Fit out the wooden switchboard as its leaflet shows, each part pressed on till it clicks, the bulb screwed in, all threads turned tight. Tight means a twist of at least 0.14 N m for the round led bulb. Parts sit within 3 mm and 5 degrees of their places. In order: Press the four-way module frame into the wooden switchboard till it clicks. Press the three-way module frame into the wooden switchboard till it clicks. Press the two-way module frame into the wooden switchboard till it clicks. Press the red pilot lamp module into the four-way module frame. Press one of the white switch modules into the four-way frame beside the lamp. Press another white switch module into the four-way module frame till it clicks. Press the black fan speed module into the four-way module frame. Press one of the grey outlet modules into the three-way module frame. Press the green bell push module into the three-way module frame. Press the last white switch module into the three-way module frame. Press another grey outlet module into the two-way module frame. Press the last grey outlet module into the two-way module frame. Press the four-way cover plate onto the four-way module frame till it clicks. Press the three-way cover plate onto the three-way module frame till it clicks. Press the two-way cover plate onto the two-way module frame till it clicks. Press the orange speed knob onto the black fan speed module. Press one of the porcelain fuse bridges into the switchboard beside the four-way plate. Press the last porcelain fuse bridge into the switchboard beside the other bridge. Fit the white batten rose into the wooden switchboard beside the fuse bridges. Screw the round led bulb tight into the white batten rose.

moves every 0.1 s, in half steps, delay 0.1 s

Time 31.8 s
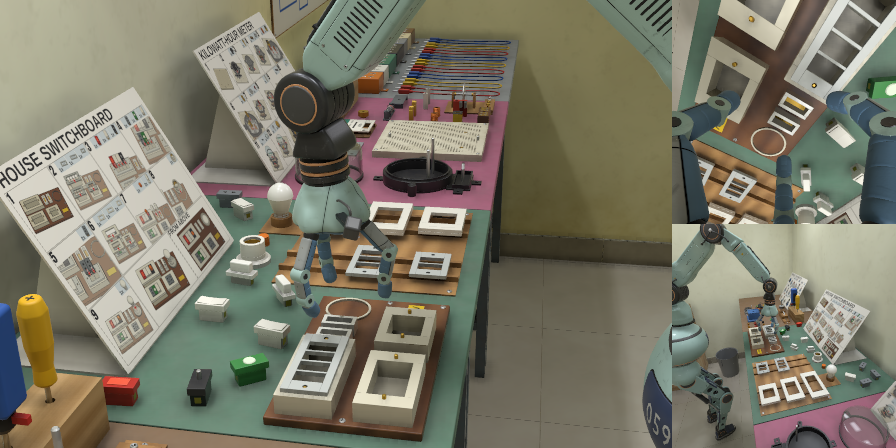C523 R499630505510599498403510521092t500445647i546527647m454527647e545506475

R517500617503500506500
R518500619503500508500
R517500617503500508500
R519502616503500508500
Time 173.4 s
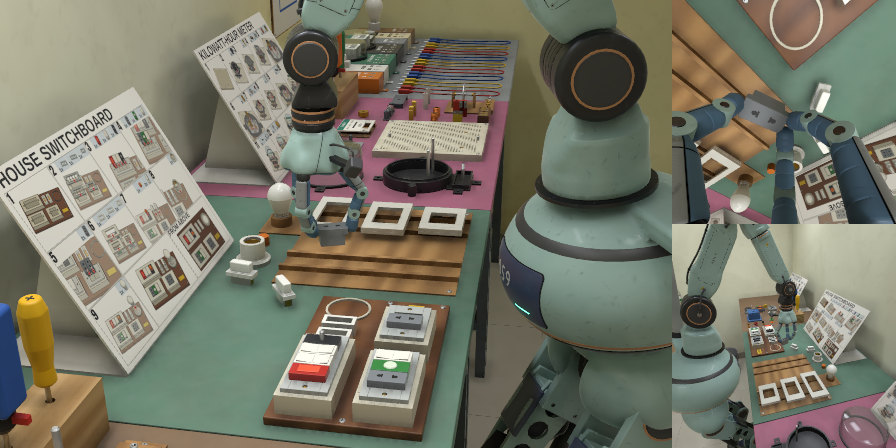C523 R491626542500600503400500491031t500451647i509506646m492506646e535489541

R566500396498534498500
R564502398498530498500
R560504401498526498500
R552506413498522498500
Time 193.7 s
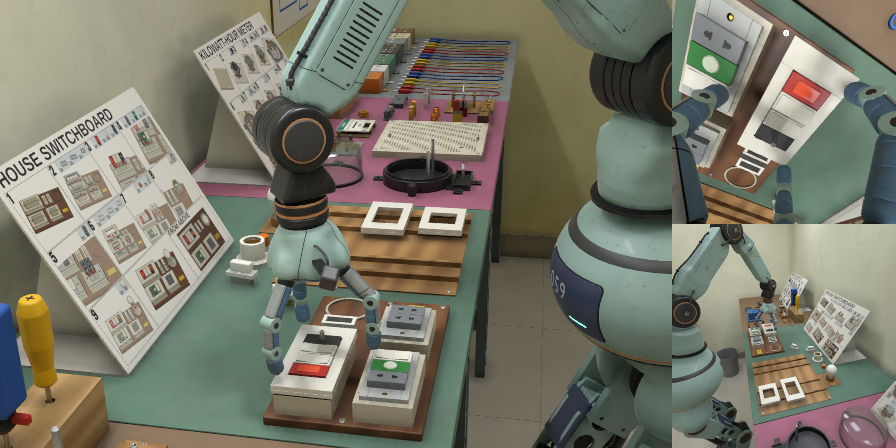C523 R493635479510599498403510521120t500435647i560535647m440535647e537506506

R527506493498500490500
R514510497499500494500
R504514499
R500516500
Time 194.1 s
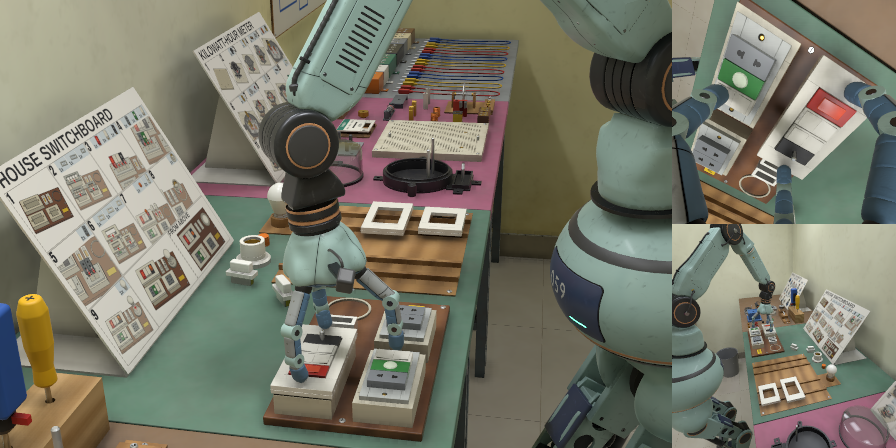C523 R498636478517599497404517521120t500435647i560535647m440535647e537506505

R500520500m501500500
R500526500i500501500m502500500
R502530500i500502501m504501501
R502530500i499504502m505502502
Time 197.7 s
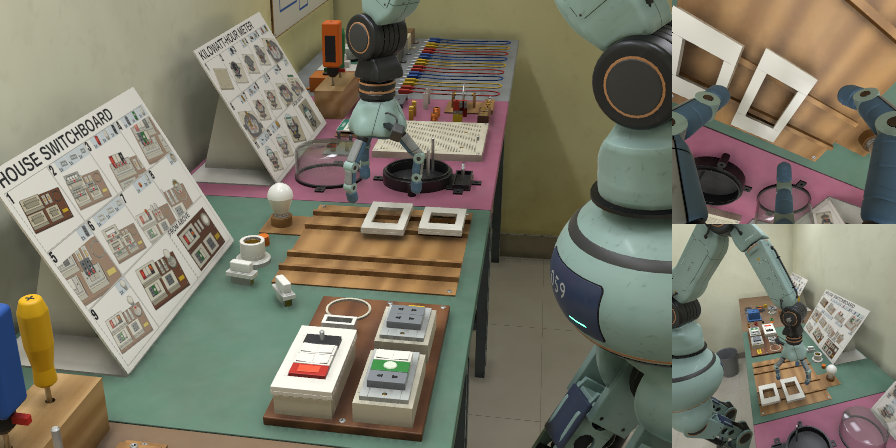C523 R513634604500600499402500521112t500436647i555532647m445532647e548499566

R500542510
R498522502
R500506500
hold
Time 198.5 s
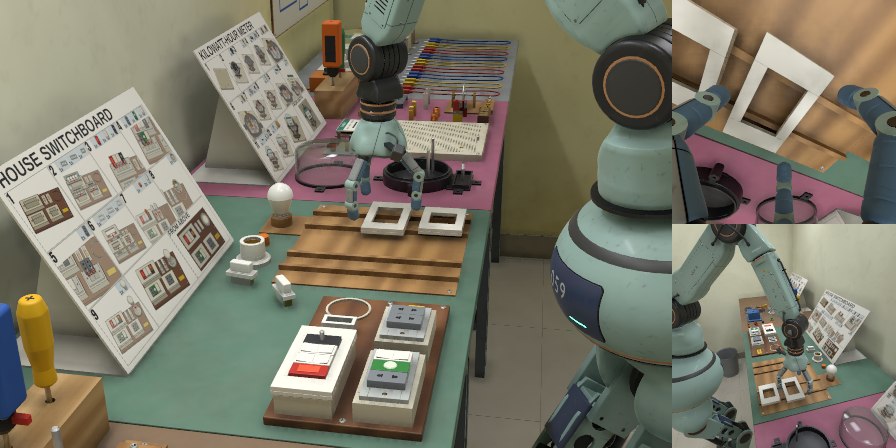C523 R513642606500600500402500521112t500436646i555532647m445532647e544505571

R500520498
R500516500
R500510500
R500506500
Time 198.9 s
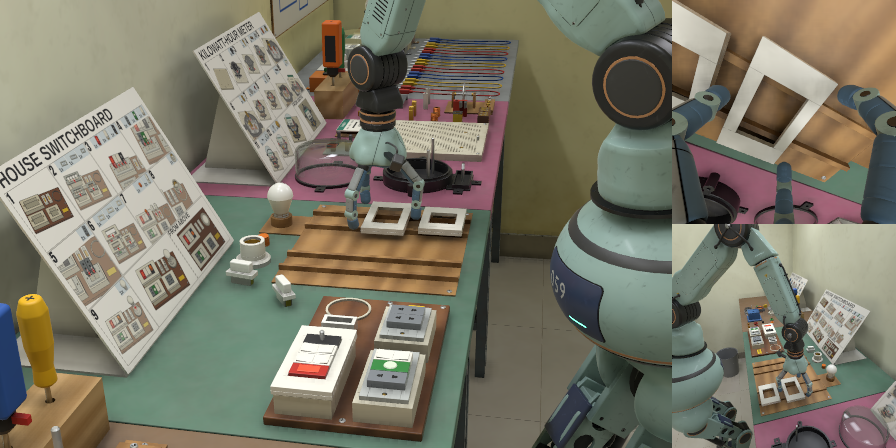C523 R513646605500600500402500521112t500436647i555532647m445532647e542508572

R500506500
hold
R500502500
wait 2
Rt500506500i492495500m508495500
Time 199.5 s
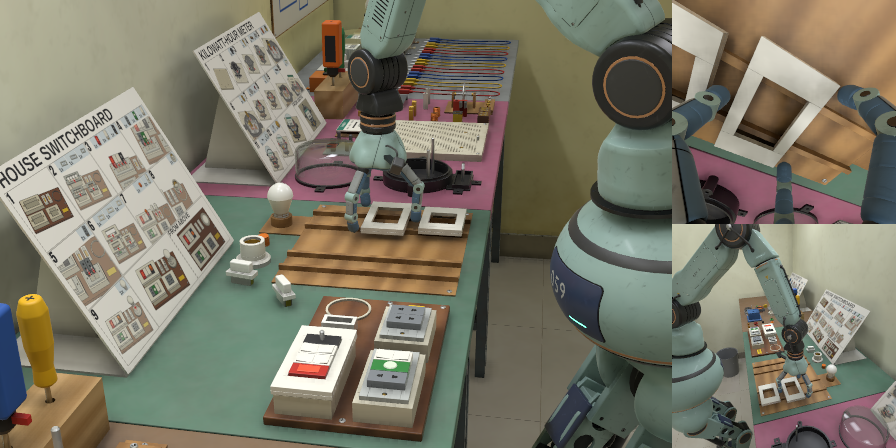C523 R513647605500600500402500521112t500436647i555532647m445532647e541509573

Ri486492500m515491500
hold
hold
Rt500504500i491494499m507495500
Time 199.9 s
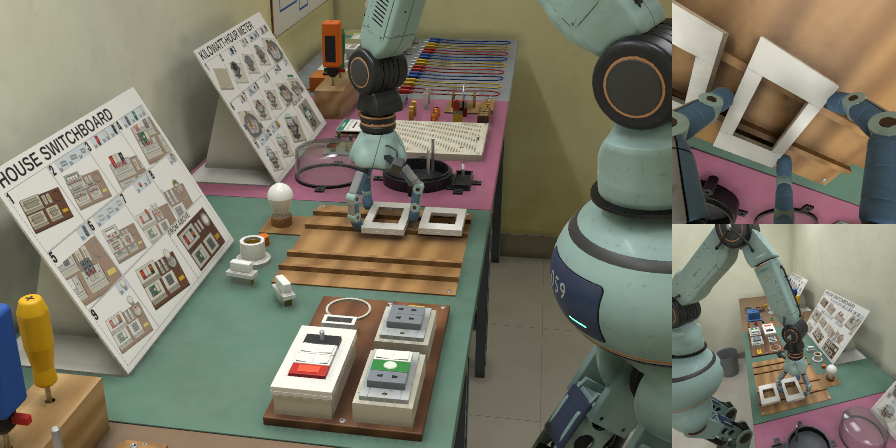C523 R513647605500600500402500521091t500440646i544526647m457525647e541509573

Rt500508500i489492498m508495500
Rt500511499i488491497m508494499
Rt500513499i489490497
Rt500513500i490488497m504496499
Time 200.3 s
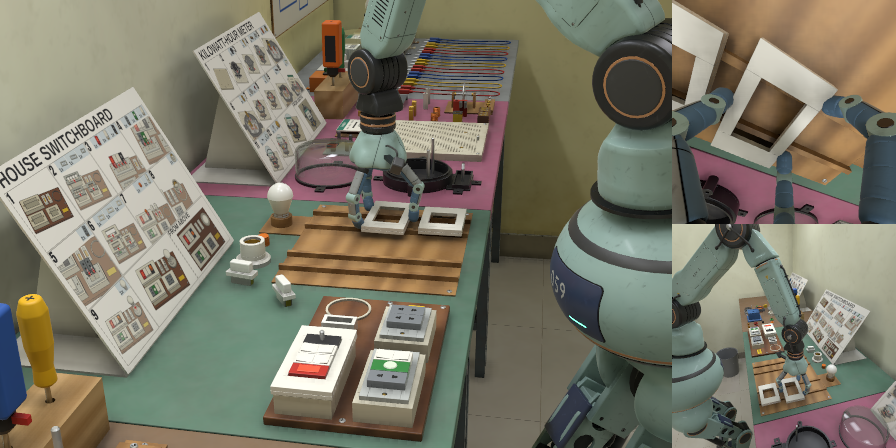C523 R513647605500600500402500521085t500440646i539525646m461523647e541509573

Rt500514501i492487498m503496499
hold
hold
R500472498
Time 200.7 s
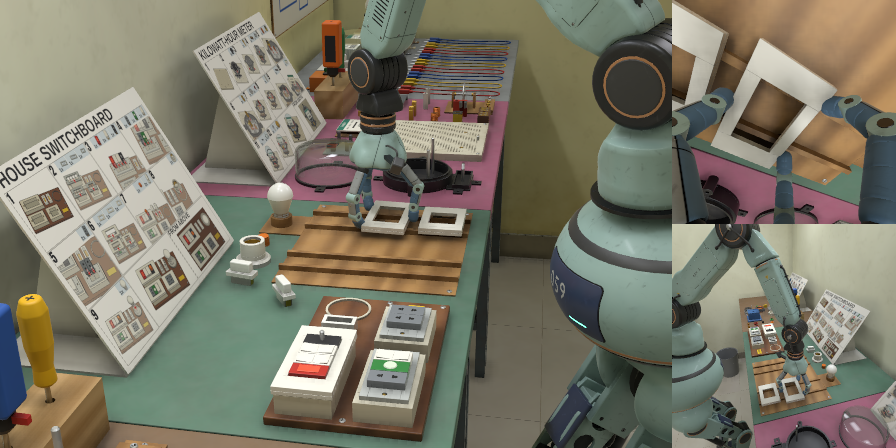C523 R513647605500600500402500521085t500441646i539525646m461523646e541509573

R499444492
R499426462502500500500
R496426425
R493450396
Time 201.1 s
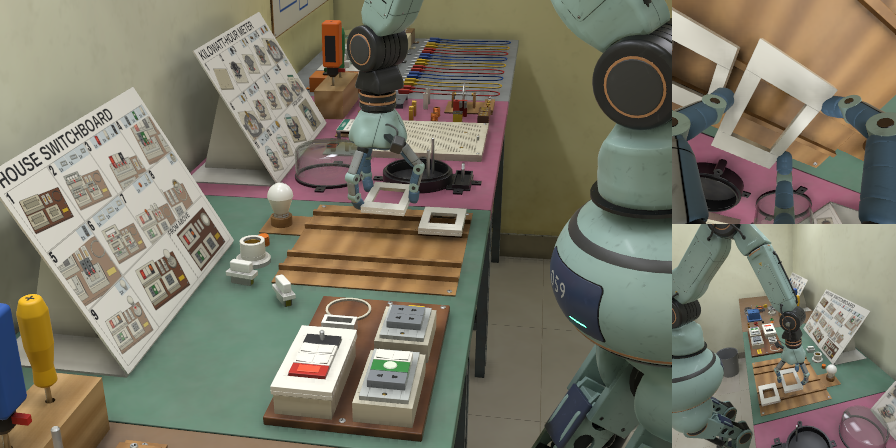C523 R513637602500600501402500521085t500441647i539525646m461523646e546501566

R492480379
R493496371
R492500369
R492500369498498500500
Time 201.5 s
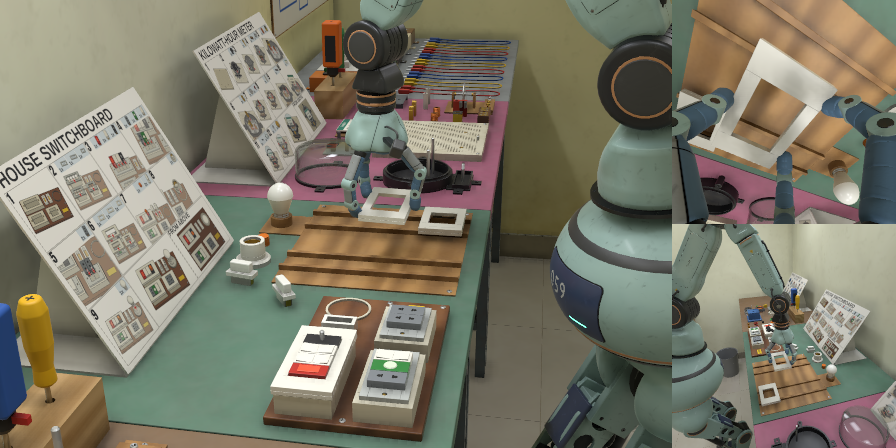C523 R512630573500600502402500521085t500441647i539525646m461523646e549493551

R493500371
R492502369498498498500
R491502372
R492500369
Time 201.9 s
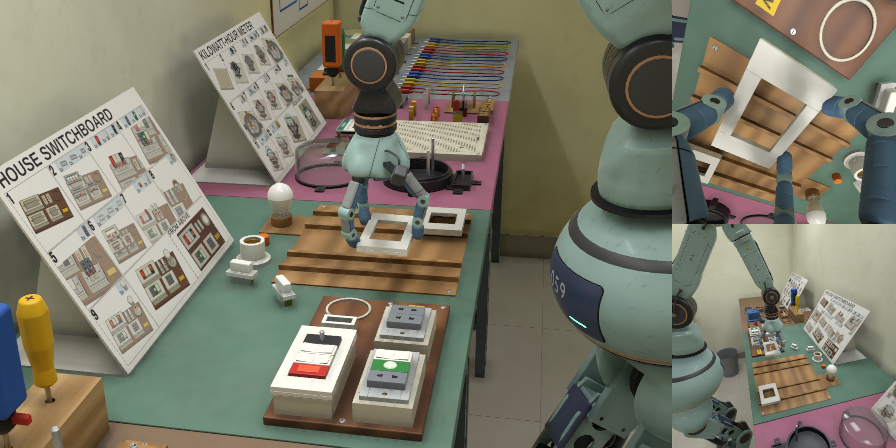C523 R511630546501600502402501519085t500441647i539525646m461523646e550491537

R493500371
R492500369
R490502370498498498500
R490502370
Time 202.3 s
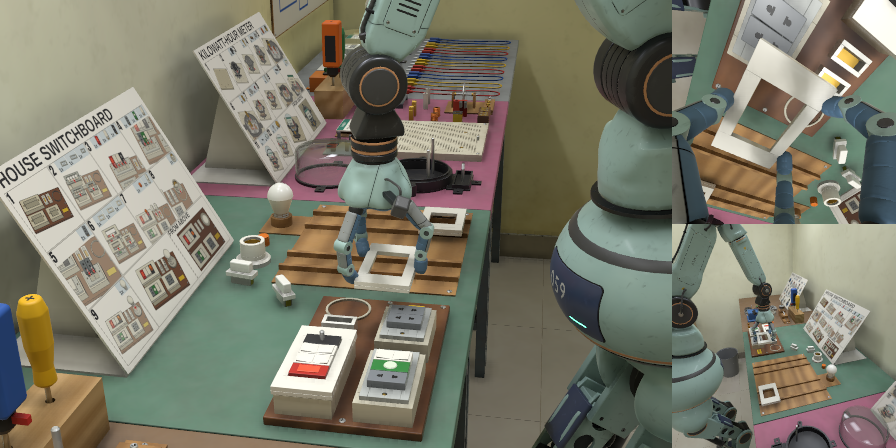C523 R510630518501600503402501519085t500441647i539525646m461523646e551491525

R492502369
R493502371
R491502376
R493506387
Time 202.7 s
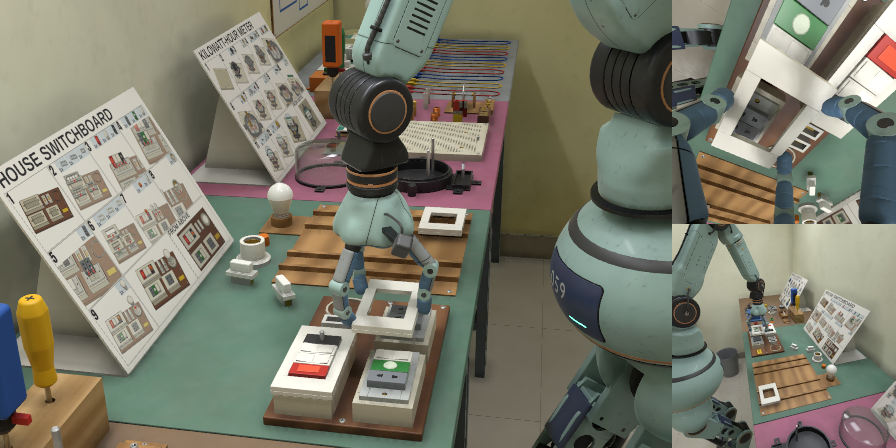C523 R509630490502600503402501518085t500441647i539525646m461523646e549494512

R495512405
R495522438
R497528470
R498520490
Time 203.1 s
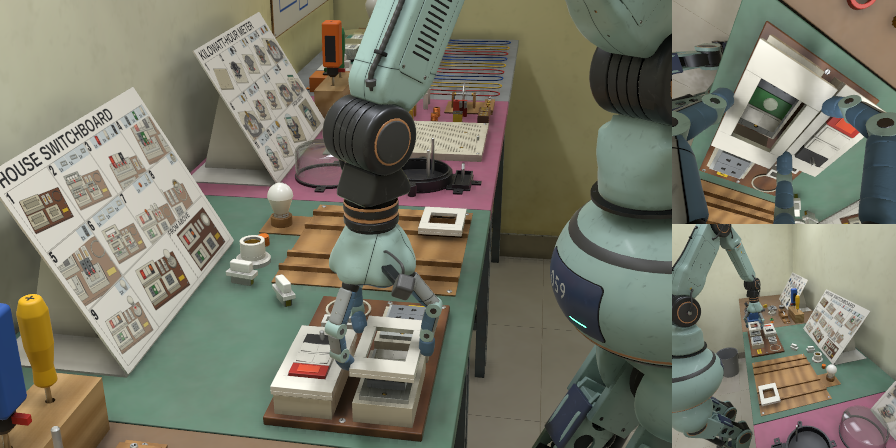C523 R508634473502600503402501518085t500441647i539525646m461523646e547499502

hold
hold
hold
R500504502
R500508502498500498500
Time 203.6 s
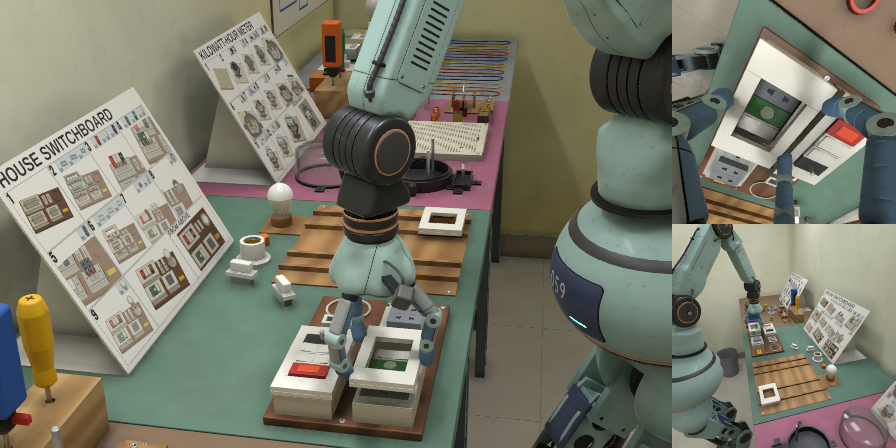C523 R508635472502600502402501518085t500441647i539525646m461523646e546500501

R500512502
R500512500
R500510500
R500508500
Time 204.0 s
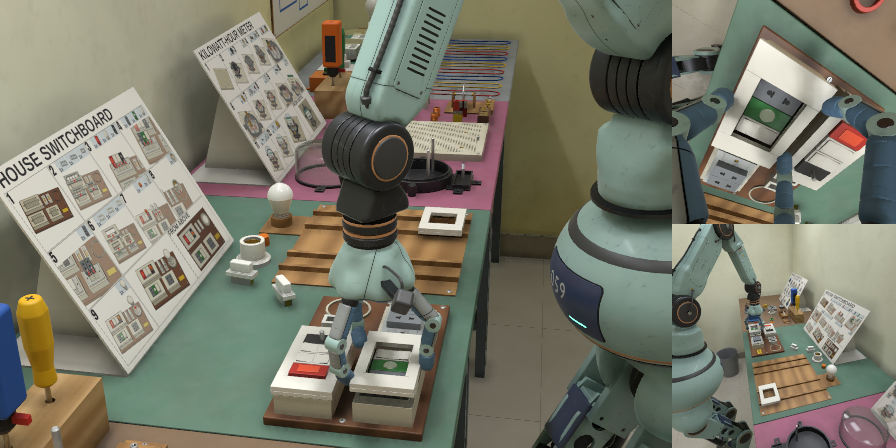C523 R508637472502600501402502518085t500441647i539525646m461523646e544502501

R500506500
R500506500
hold
R500502500
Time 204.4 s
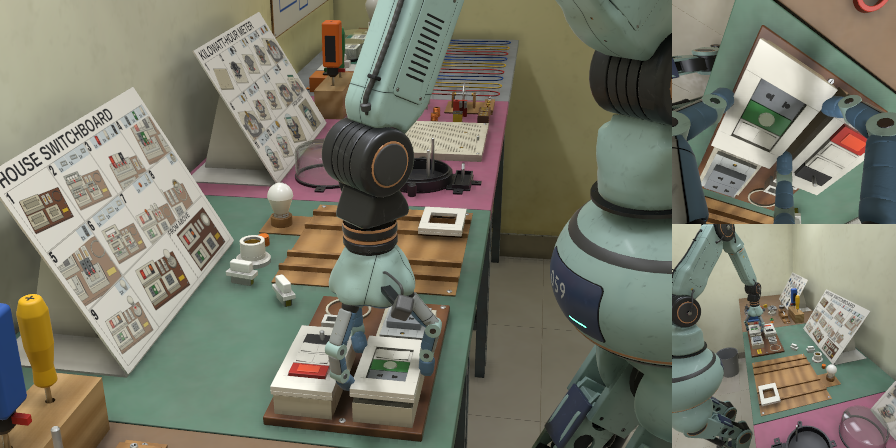C523 R508639472502600501402502518085t500441647i539525646m461523646e543502500

hold
hold
R500502500
R500506500
hold
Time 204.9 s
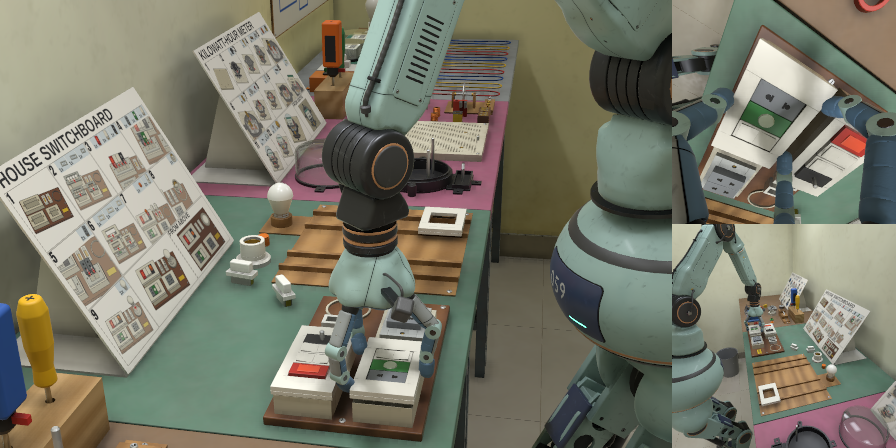C523 R508639472502600501402502518085t500441647i539525646m461523646e543503500

hold
hold
Rt500485499i515509500m486508500
Rt500482497i522513498m478513498
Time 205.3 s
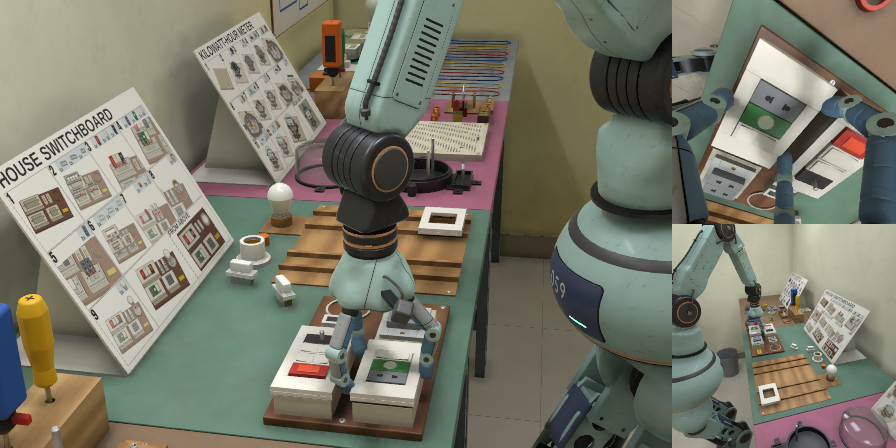C523 R508640472502600501402502518085t500440647i540525646m461523646e543503500

Rt500478495i522513497m478513497
Rt500497499i506503499m491506499
Rt500507502i496498500m499504500
Rt500511503i489495501m507502501
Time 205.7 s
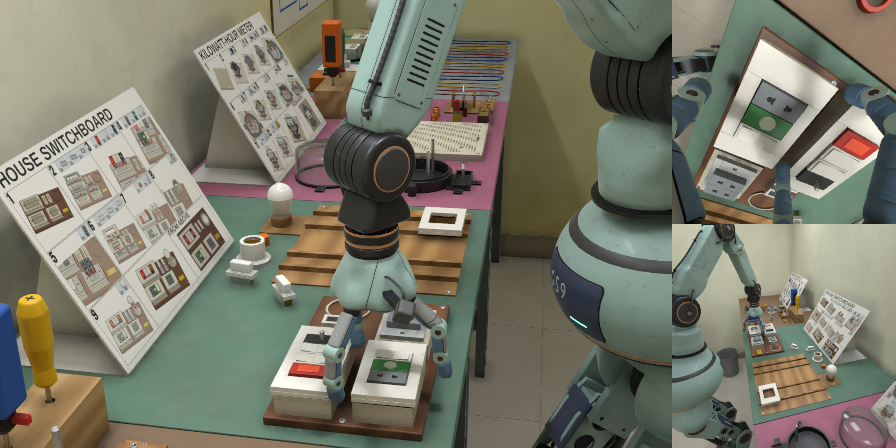C523 R508640472502600501402502518123t500423644i558534645m444530646e543503500

Rm513501501
R498502500500498500500i495498501m518500501
Rm517499500
Rm510499499
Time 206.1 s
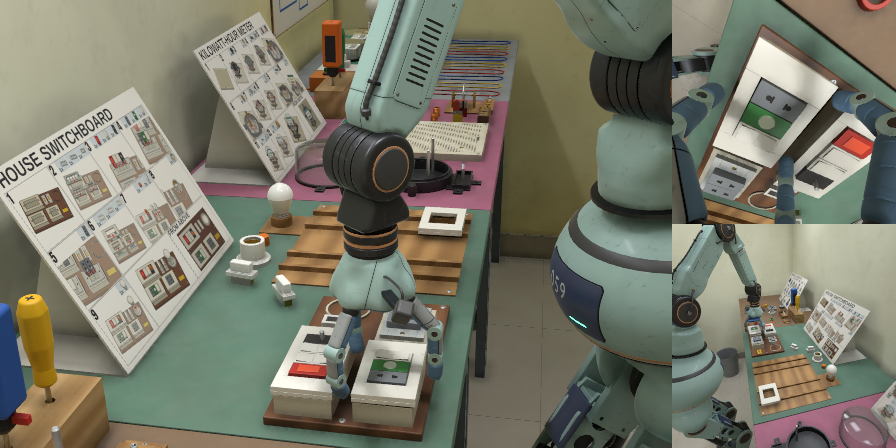C523 R508640472502600501402502518102t500432646i549530646m458529647e543503500

Rm499500499
Rm485501499
R500498500m487501500
R500490500
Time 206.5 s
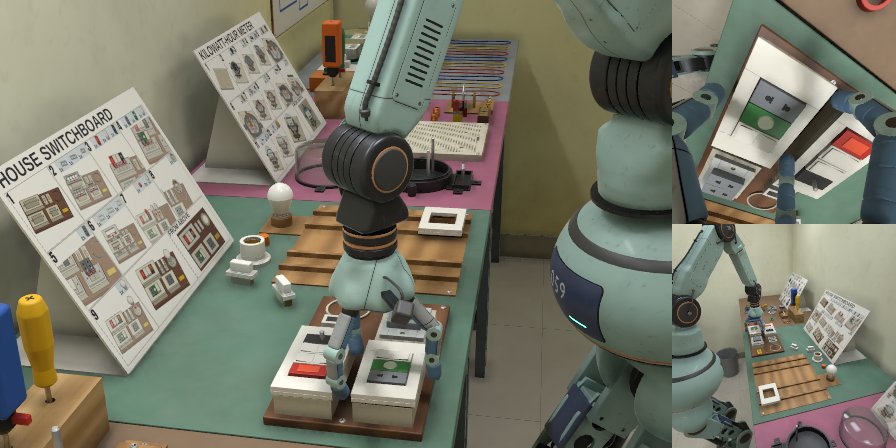C523 R508640472502600501402502518103t500432646i549530646m455528646e543503500

R500482500
R500478500
R502480500t500501500
R510484498499500496500t500502500
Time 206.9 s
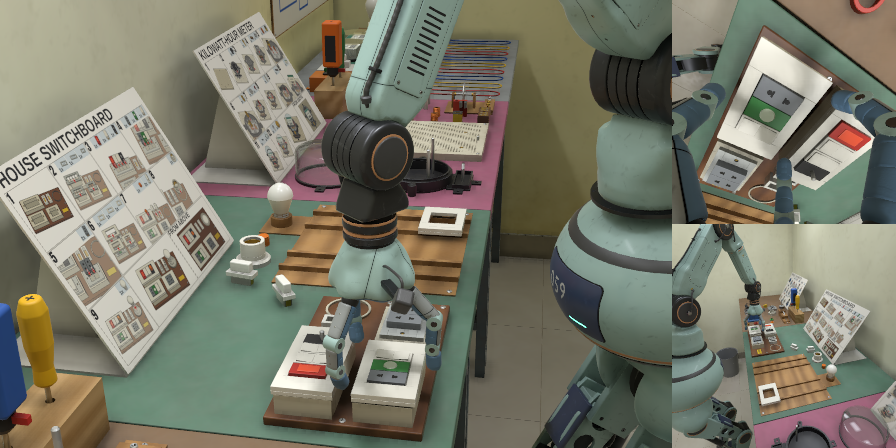C523 R508636472502600501402502518105t500432646i549530646m451529646e544501501

R522490496498502490500
R536494495495504485500m499500500
R546498494495504483500t500501500
R536502495495502485500
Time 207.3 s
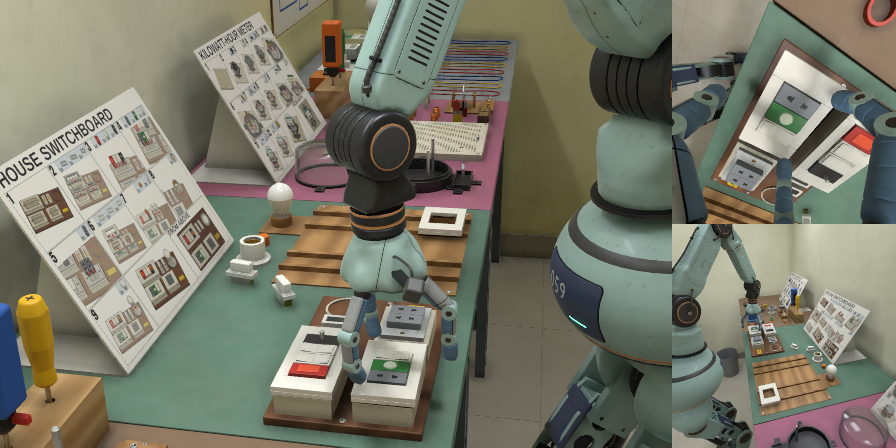C523 R514634471510599499403511520104t500434646i549530646m450529646e546500502

R524506498496502489500
R512510500
R504514499
R500516500
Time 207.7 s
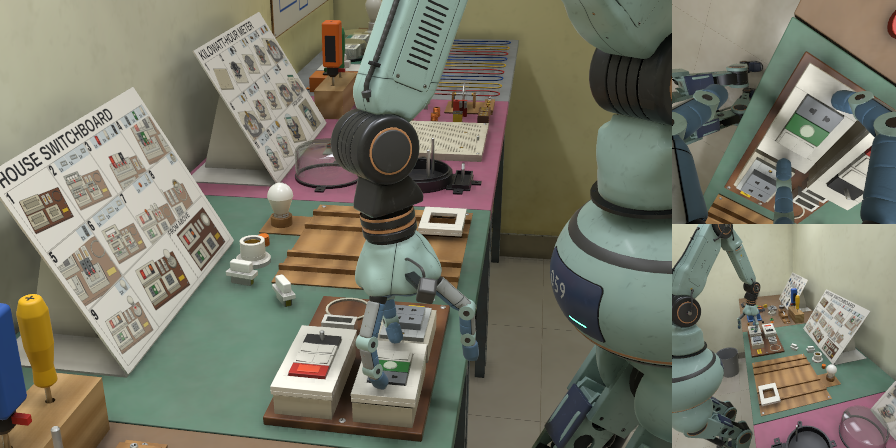C523 R519636471517598496404517521104t500434646i549530646m450529646e546500502

R500520500m500501501
R500526500m500502501
R502530500m501505503
Rm503506504
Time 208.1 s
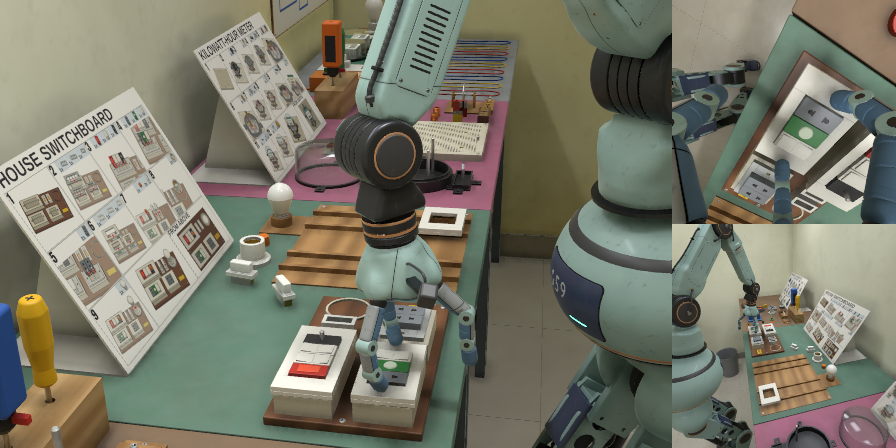C523 R518637471515599497403515521103t500434646i548528645m449527645e545501501

Rm506507504
R502516500m507509503
R502502500
R500490500m499502499
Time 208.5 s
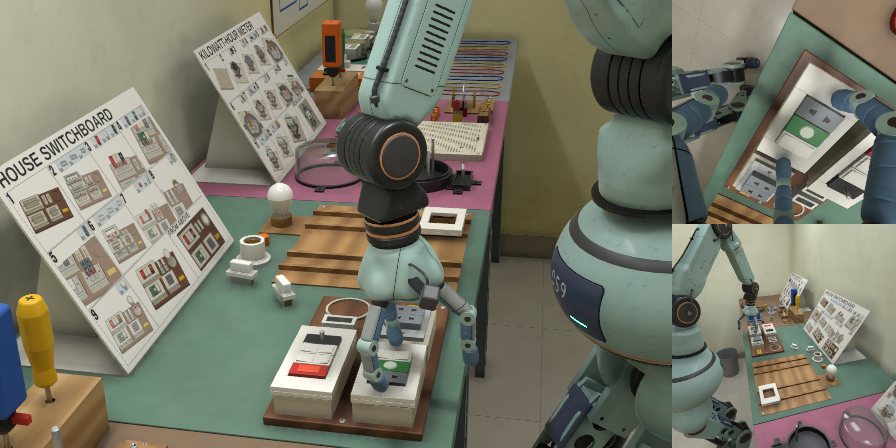C523 R519636471514599499403514521104t500434646i549529646m451528648e546500500

R498478498m497501497
R498480500m495497497
R500492500m498499499
Rm500499501
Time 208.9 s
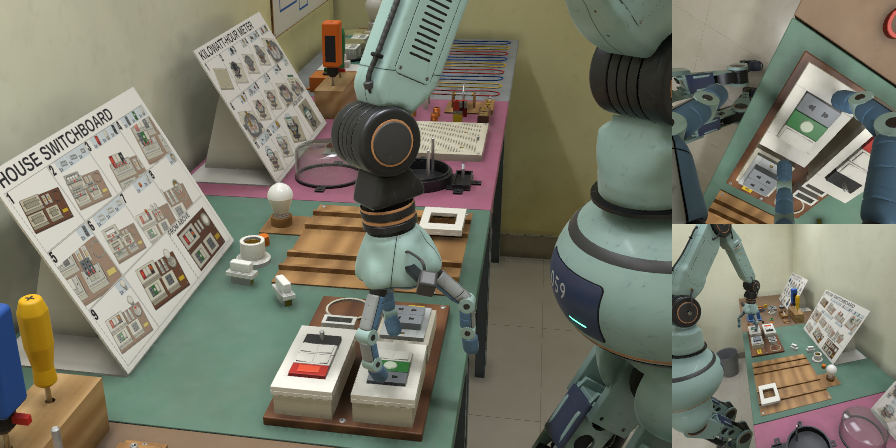C523 R519633471517599497404517521105t500434646i549530646m449529645e547499502

hold
R501498504t500501500i507502500m496503501
R503484518m495503500
R507474537t500501500
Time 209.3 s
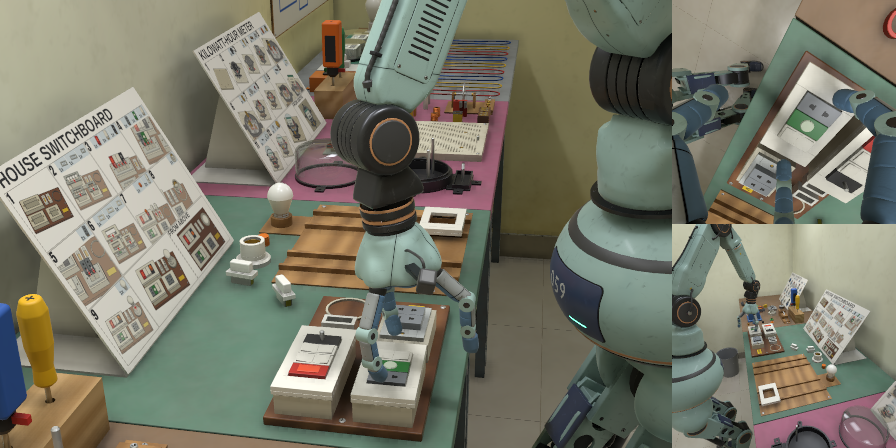C523 R519633472517598496404517521108t500435646i552530646m447531647e547499503

R511478573500500502500i502501500
R515490605
R518496621503500504500
R519498623
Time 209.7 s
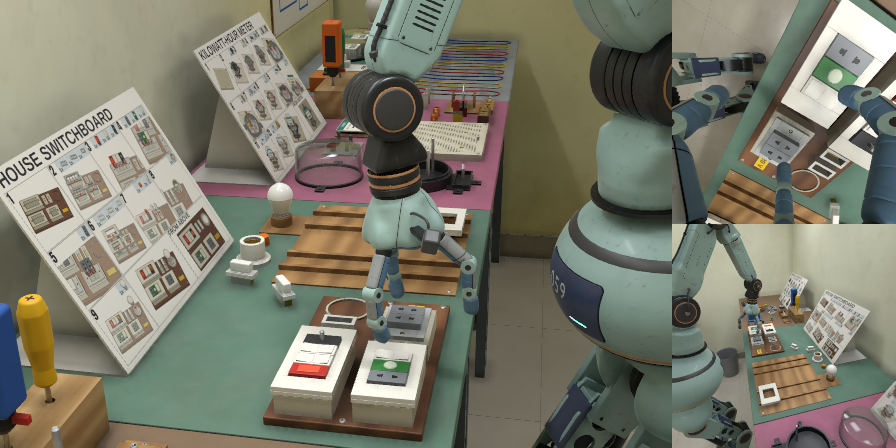C523 R521629489516599496403516521112t500436646i555532646m445532646e551493511

R521500624503498506500
R521502626503500506500
R519502627505500505500
R519500625505500505500
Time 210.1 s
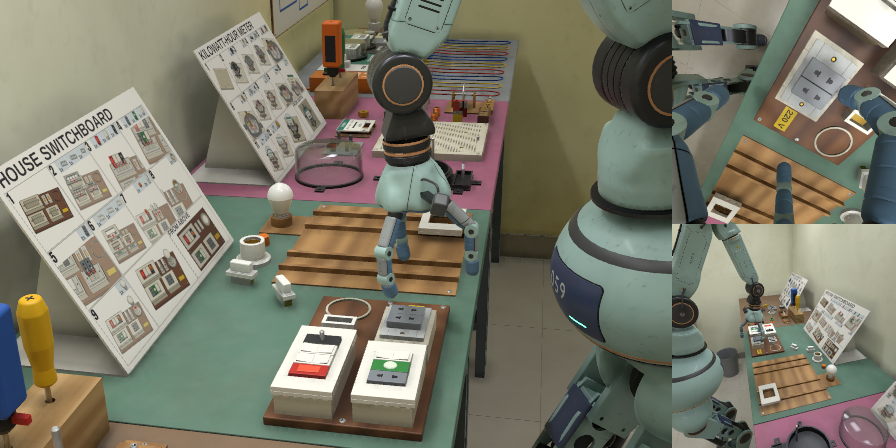C523 R525629516512599496403512521112t500436646i555532646m445532646e555488523

R519500623503500506500
R519500623503500506500
R521500624505500505500
R519500627
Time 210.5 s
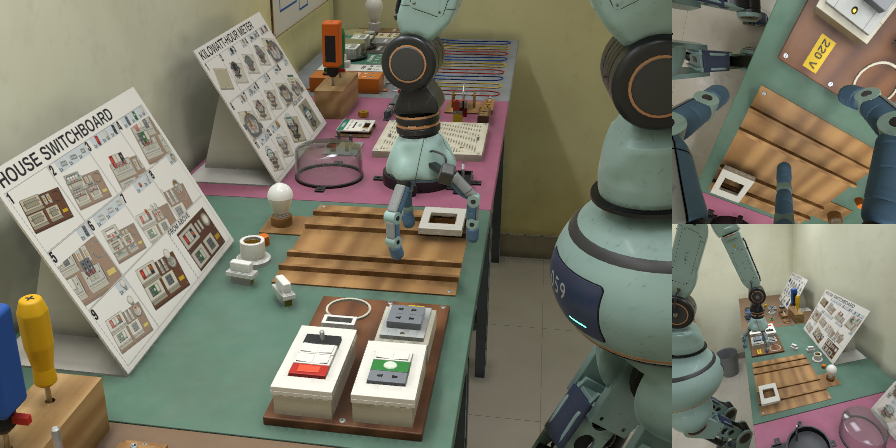C523 R528628539508600497403508521112t500436646i555532646m445532646e558486534

R519502627505500503500
R519502623505500505500
R519500627505498505500
R521502624505500503500
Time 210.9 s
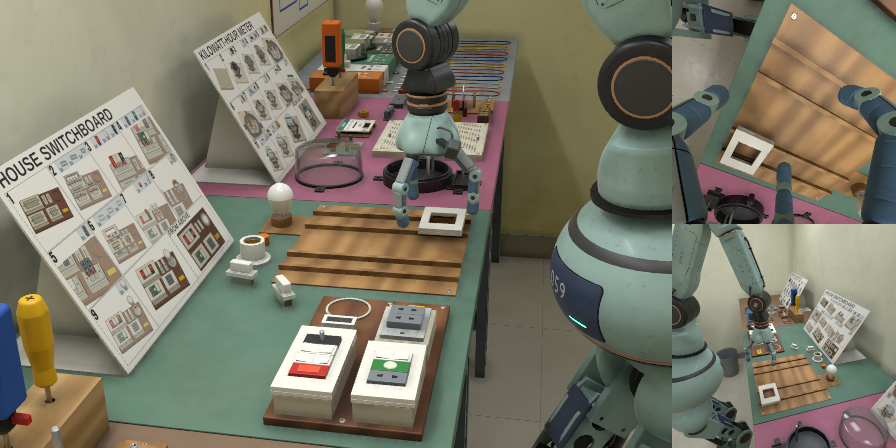C523 R532628570503600498402504521112t500436646i555532646m445532646e559487545

R521508624505500503500
R517518617
R515538593502500502500
R510554565502500502500
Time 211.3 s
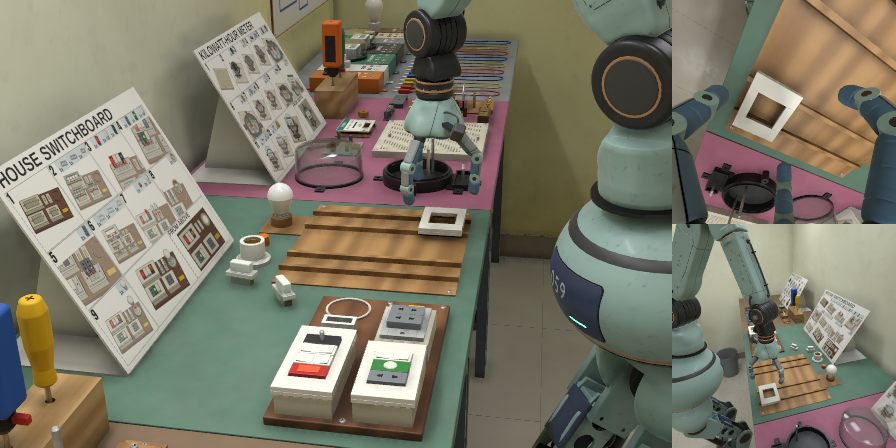C523 R536631595501600499402501520112t500436646i555532646m445532646e558490559

R505552536
R501540514
R500522502
hold
